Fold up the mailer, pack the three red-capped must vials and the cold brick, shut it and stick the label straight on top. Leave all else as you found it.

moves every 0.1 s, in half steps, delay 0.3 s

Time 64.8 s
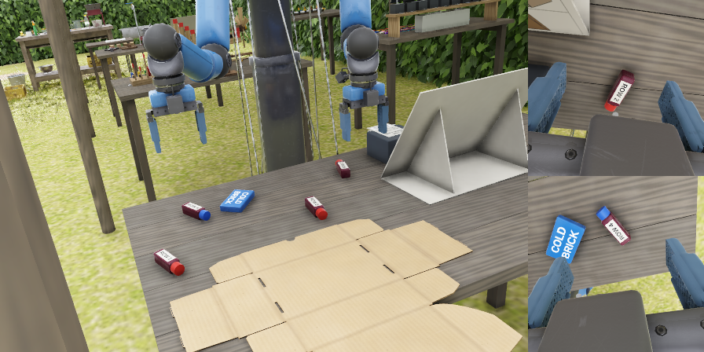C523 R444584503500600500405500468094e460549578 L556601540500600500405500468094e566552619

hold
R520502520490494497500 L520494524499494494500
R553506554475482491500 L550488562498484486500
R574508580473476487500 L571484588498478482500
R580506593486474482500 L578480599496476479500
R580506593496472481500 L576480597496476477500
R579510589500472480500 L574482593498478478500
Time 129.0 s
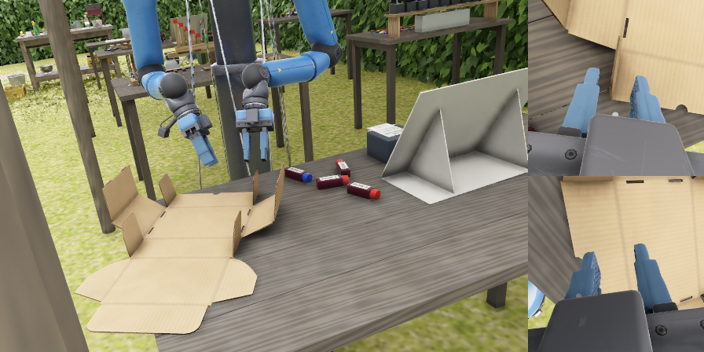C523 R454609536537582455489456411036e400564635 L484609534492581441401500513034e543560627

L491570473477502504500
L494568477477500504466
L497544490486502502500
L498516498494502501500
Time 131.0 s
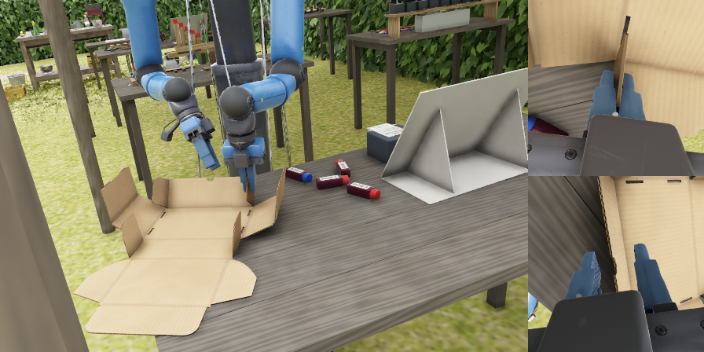C523 R456614534535579449487451414036e399564635 L479621516503598522401499515007e508564577

R509540475
R501516488
hold
hold
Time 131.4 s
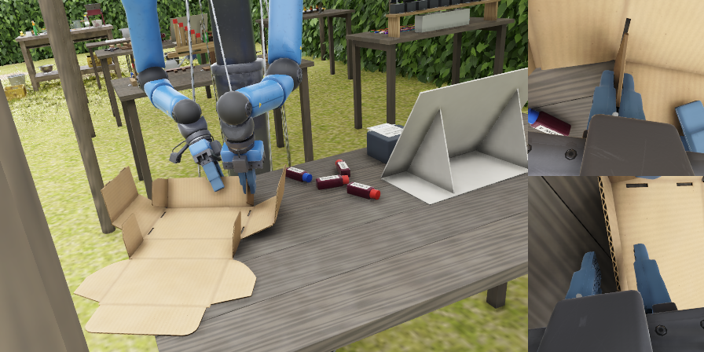C523 R460626526535579449487450414021e403566626 L480621516503597523401499515007e508564576

R500500502
L502500500500500500516
hold
hold
hold
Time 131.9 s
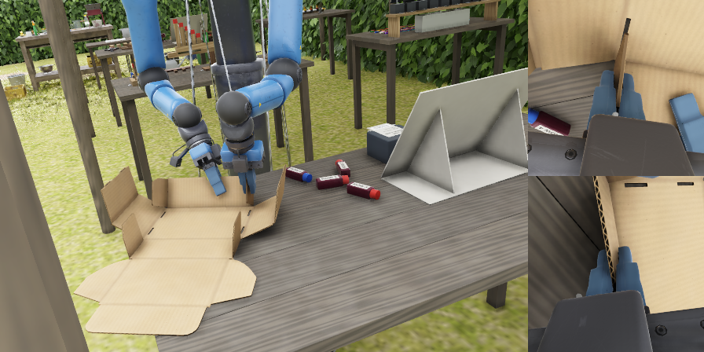C523 R460627526535578449487450415007e403566626 L479621516503597524401500515007e508564576

hold
hold
hold
L500480500494500501500
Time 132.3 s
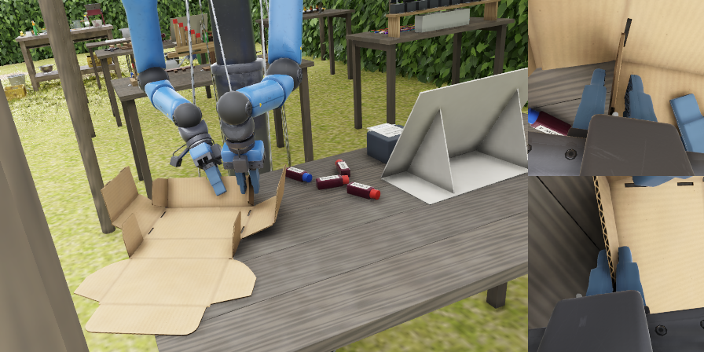C523 R460626526535578448487450415007e403566626 L480621516503597524401500515023e508564576

L500450500482500502500
R502500498512500497500 L499432494471508505500
R502498496531498495500 L498428482463520508500
R505496494543498495500 L496448461469538507500
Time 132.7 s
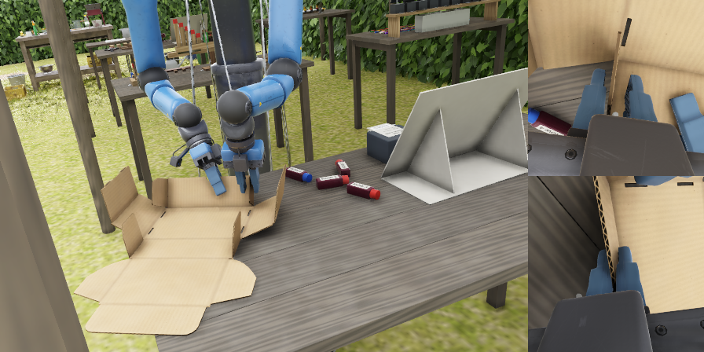C523 R460627526535578448487450415007e403566626 L480618516503598520401499515023e509565579

R505496494545496493500 L496482439486560502500
R505498492547496493500 L494502425498572500500
R505500492547496493500 L494508423502576498540
R505500494535496496500 L494506425502576498540
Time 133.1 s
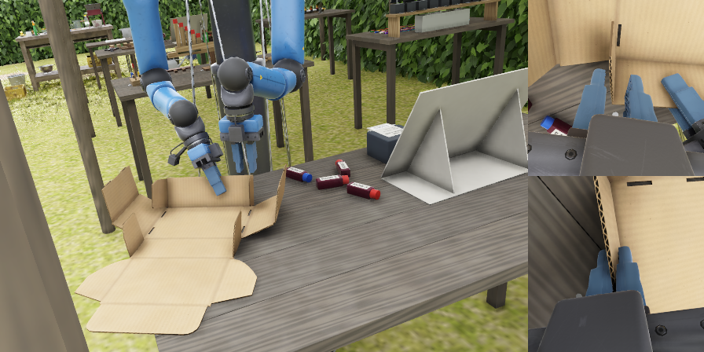C523 R461626526538586467486470406007e409567616 L479606510499600497407500536023e509565581

R502502500 L494506427500574498540
R502502504504498500500 L496504429500574500540
L496504429500576500540
L494506429500576498540
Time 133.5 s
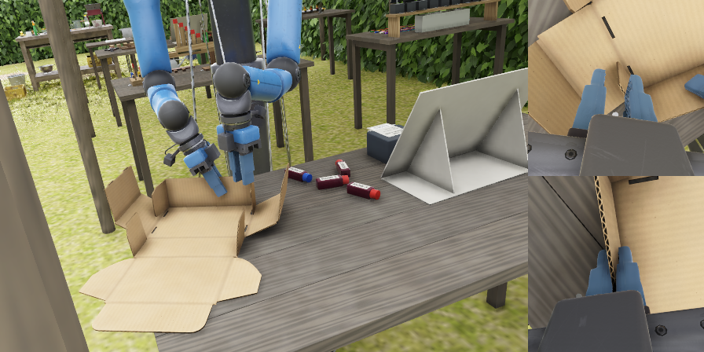C523 R461625524542590492487497401007e413567605 L478607493499600499441500581023e505560566

R500502500502500500500 L494506427498574498539
L496504445498556500500
L499500476
L500500498500504500500
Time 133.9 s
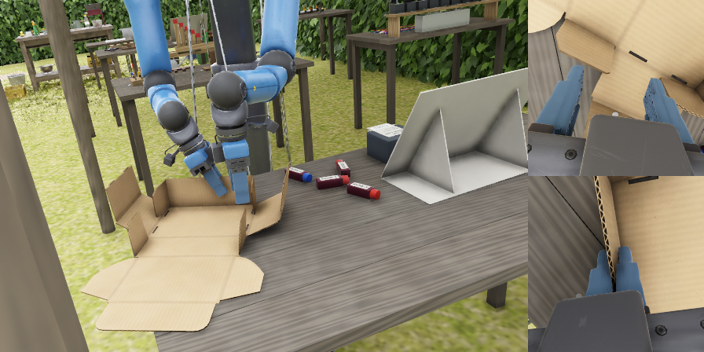C523 R461625524542590492488497401007e413567605 L476609478500600501494499600076e501552551

L502498502500500500500
hold
L500500500
hold
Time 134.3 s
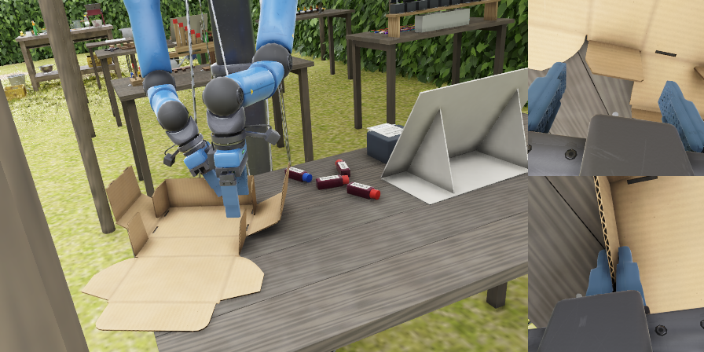C523 R461625524542591493487498401007e413567605 L476609472500600501512499599094e501550548

hold
hold
R500504500 L496534500
L494568499500502500500
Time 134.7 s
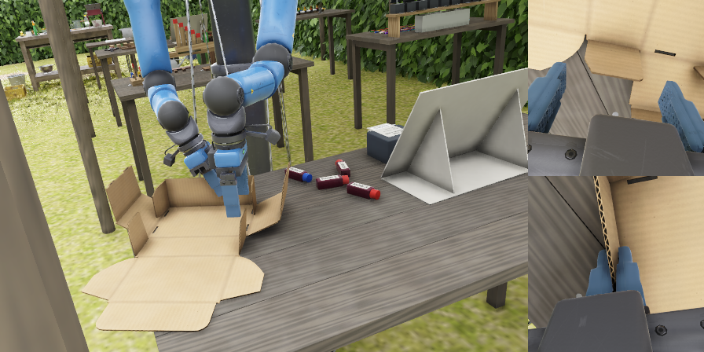C523 R461625524542590493487498401007e413567605 L476609472500600500512500599094e501550548

R500506500 L496582500
L498574500
L501540512
L503504526
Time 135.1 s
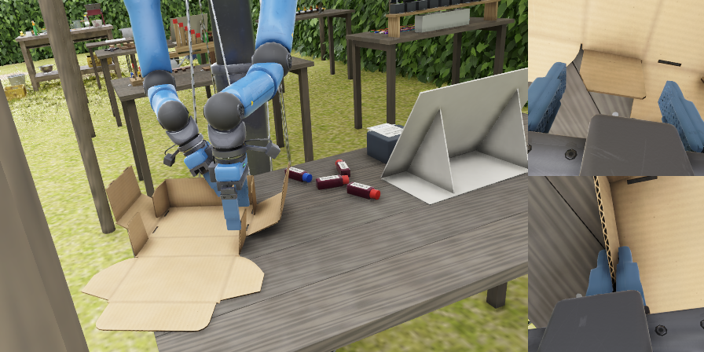C523 R461625524542590492487498401007e413567605 L475621472500600501513499599094e500549547

L506478535
L506464541
L507462549
L508468555
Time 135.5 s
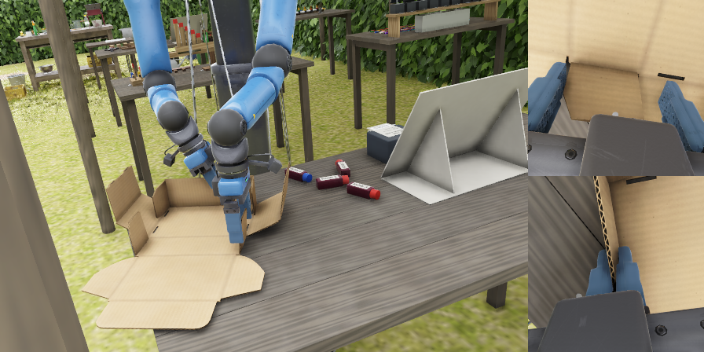C523 R461625524542590493488498401007e413567604 L476624476500600499513501599094e501552552

L509478563
L509488567
L509498567
L509508563506500499474
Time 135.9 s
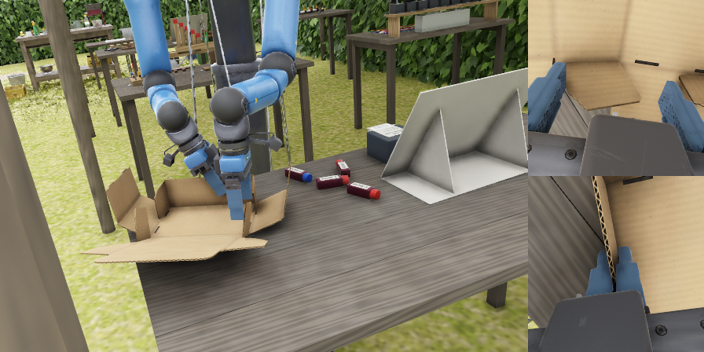C523 R461625525542590494489498401007e413567604 L477615486499600497513503599094e504559563

L510518557
R500506496500504500513 L509522549
L507522531
hold
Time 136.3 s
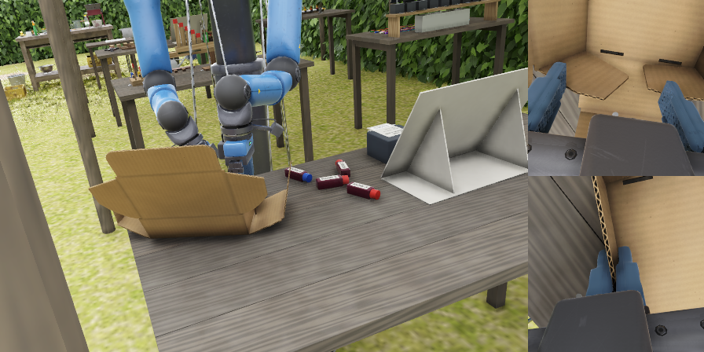C523 R461625525542590494489498401007e413567604 L478614498500600496513504599094e507563574

hold
R496494496500502500540
R478456496502504500540
R458416495504506500540
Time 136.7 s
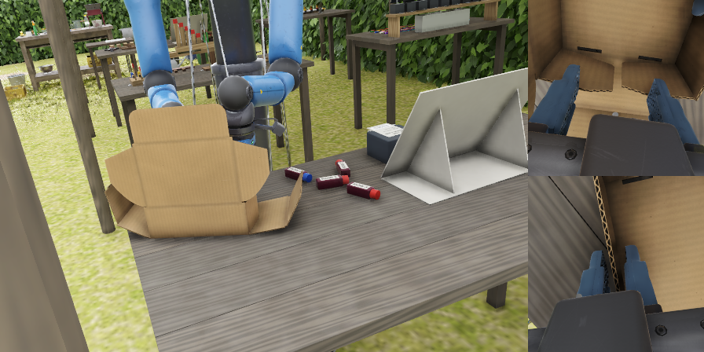C523 R461626525542590493488498401020e413567604 L479615502500600499513501599069e508564576

R445400484508514497528
R443400472513522495500
R440404457519530494500
R437412449521536492500
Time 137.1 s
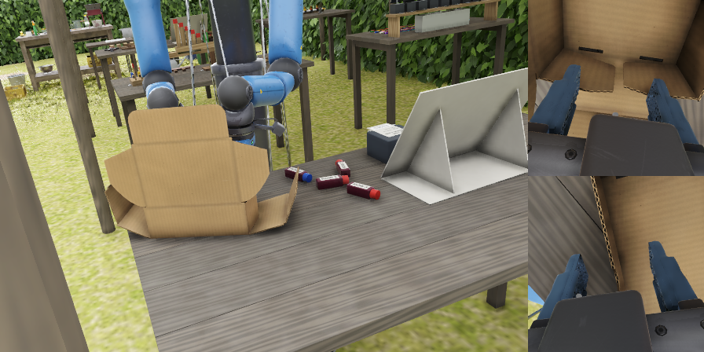C523 R454611523542590494482501402076e412567604 L479615502500600499513501599068e508564576

R427424446517538490500
R417438451509540489500
R402458459505540488500
R391478466503540488500
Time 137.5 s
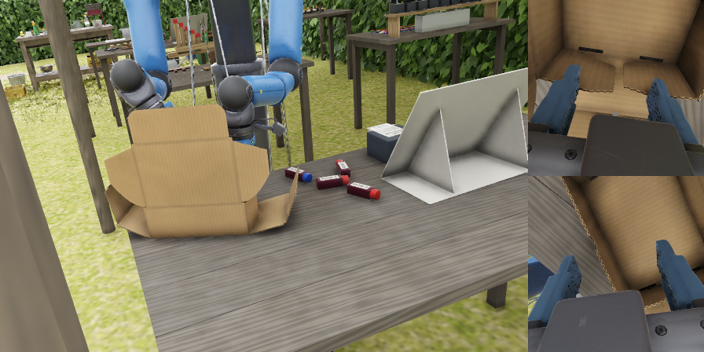C523 R439592514547588494458516410077e411565593 L479615502500600499513501599068e508564576

R386492472505538490500
R384500475507538493500
R384502477507538493500
R385508482511538493500
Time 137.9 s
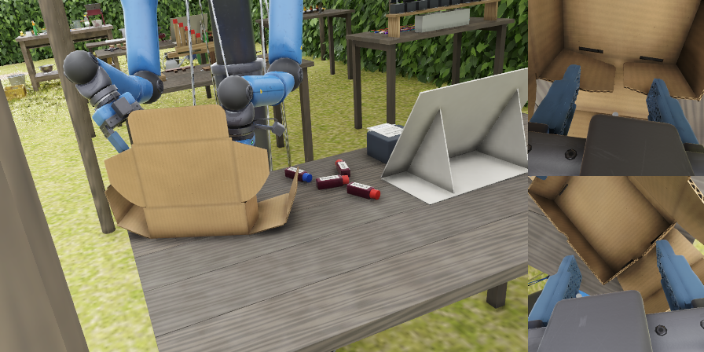C523 R416585507551584482435523427077e404564589 L479615502500600498513501599068e508564576

R394530493523542488500
R411558506536546486500
R441584526550544483500
R467602541556540480500
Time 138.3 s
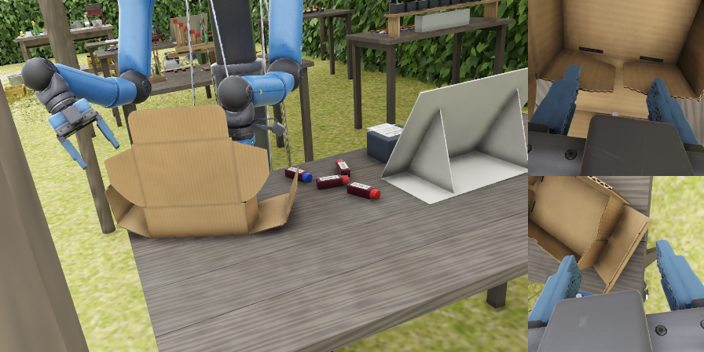C523 R391588504550583476419535453077e396562586 L479615502500600498513501599068e508564576

R481608544550540483500
R488602539538536488500
R495564524521522494500
R497522508
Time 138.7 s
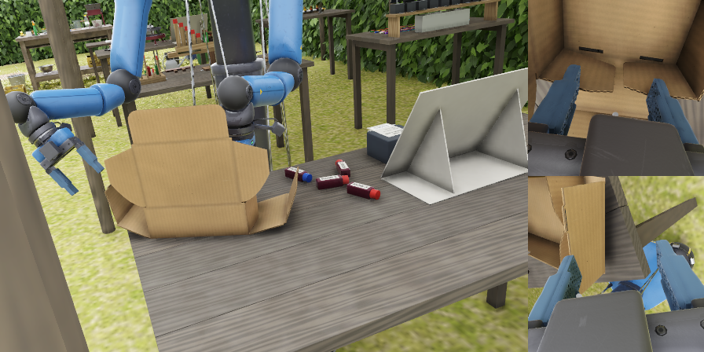C523 R382609511557582490418557497077e392561584 L479615502500600499513501599068e508564576

hold
hold
hold
hold
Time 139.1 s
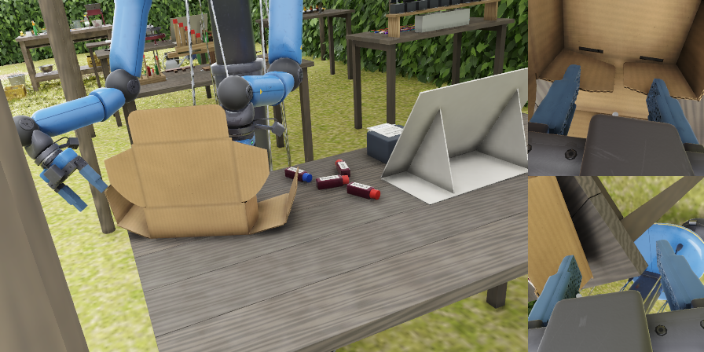C523 R381617515558581492420559511077e391561585 L479615502500600498513501599068e508564576

R500500496
R501502494
hold
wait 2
R548514487500496484500
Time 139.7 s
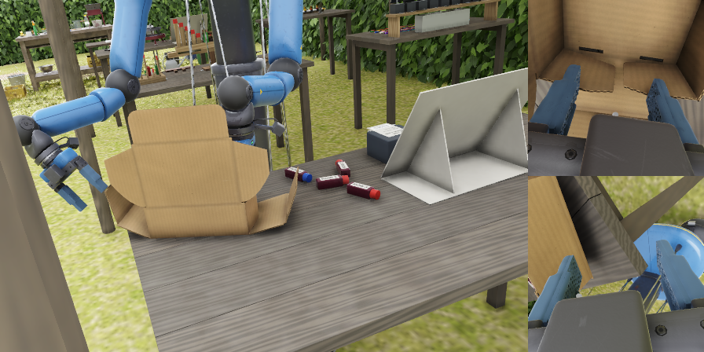C523 R381617514558581492420559510077e391561585 L479615502500600498513501599068e508564576

R595528478499492468500
R603528481497494468500
R592518486497498474490
R585500491498500482500
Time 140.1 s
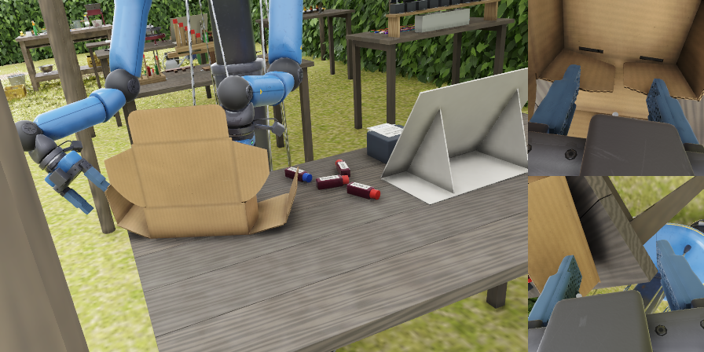C523 R391620512567574494427568508077e392560582 L479615502500600498513501599068e508564576

R581482491
R575466492501500510500
R571460492503500526500
R563470493503500543500
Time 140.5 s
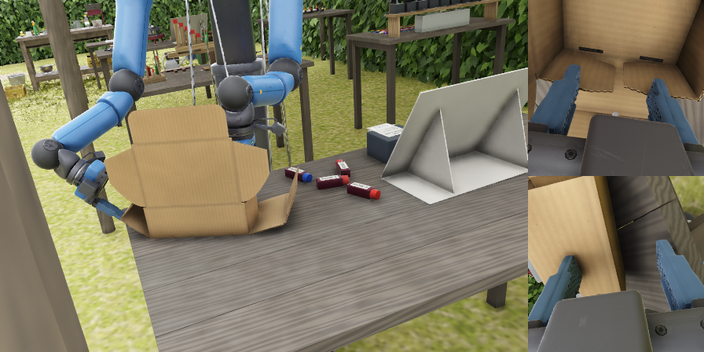C523 R410620510577564493437577506077e397562584 L479615502500600499513501599068e508564576

R553486494504500553500
R541502494506500557500
R529516495506500557500
R515536496506498559500
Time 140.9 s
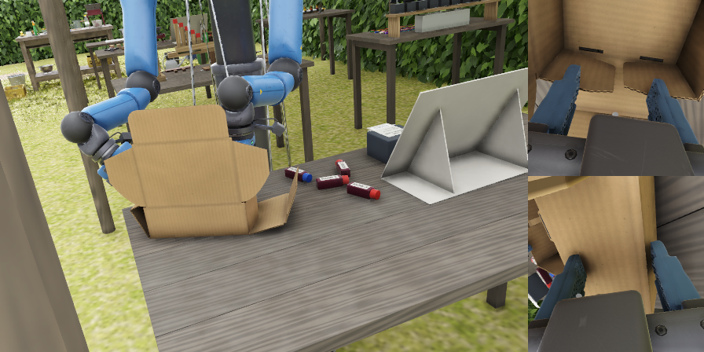C523 R424614509554584495417555508067e406565590 L479615502500600498513501599068e508564576

R502550496506498557487
R496554498503500543500
R494550499501500528474
R488544499498500514500
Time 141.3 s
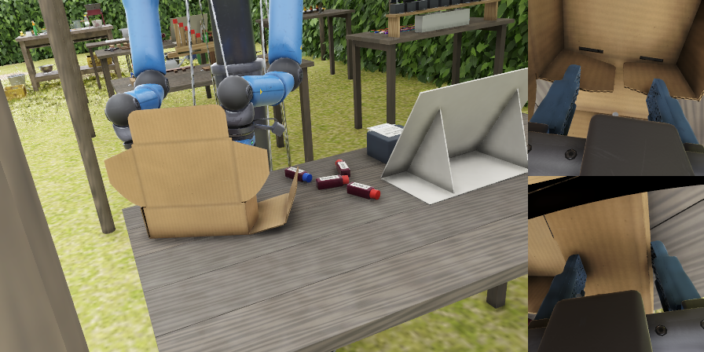C523 R427620508513599499401513509067e412564588 L479615502500600498513501599068e508564576

R484536498495500506461
R484530500494500501500
R486524500496500500490
R484524500498500500490
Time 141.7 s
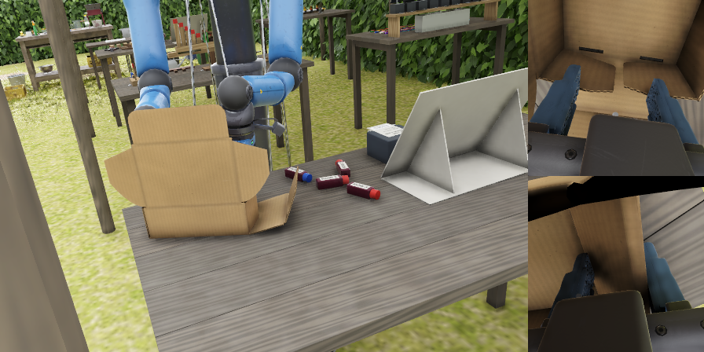C523 R425629508499600497400500509035e414564588 L479615502500600498513502599068e508564576

R480524500498500504490
R480524500497500506490
R480522500497500506500
R480522500497500508490
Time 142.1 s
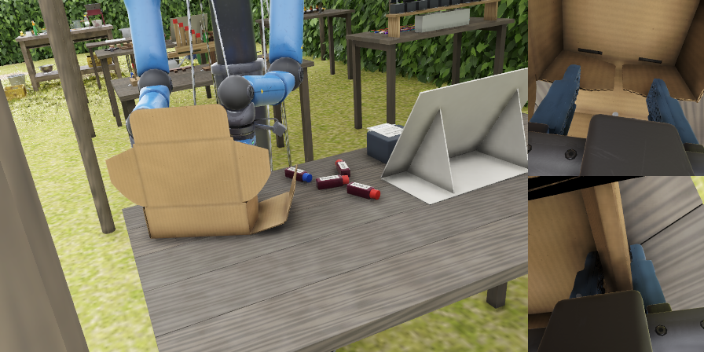C523 R424629508502600495400503509029e413564590 L479615502499600499513501599068e508564576

R480522500497502510490
R482522500497502510490
hold
R482522500499500510500
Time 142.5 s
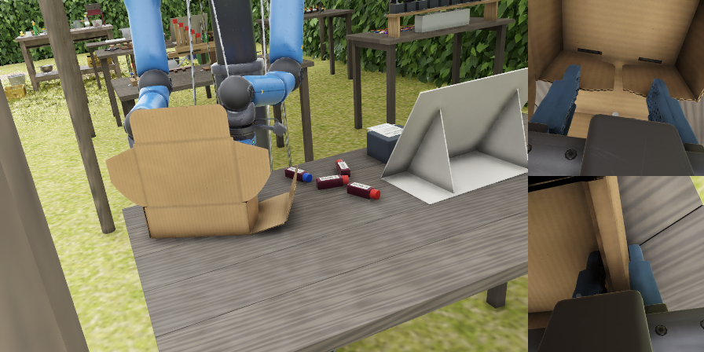C523 R424629508504600494400505509025e413565590 L479615502499600499513501599068e508564576

hold
R482522500499500510490
hold
hold
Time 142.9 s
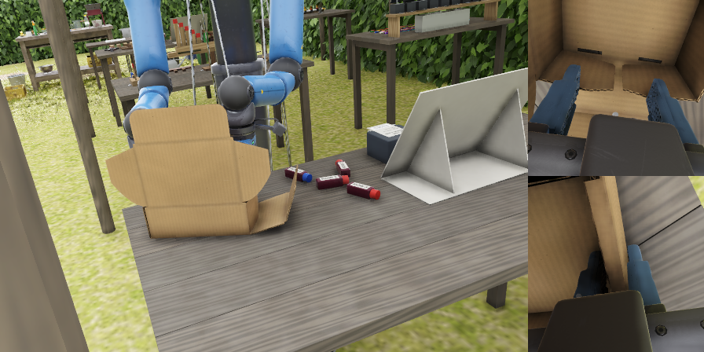C523 R423629508504600494401505509024e413565590 L479615502500600499513501599068e508564576

hold
R484520500
R484518500
R484520500
R484524500
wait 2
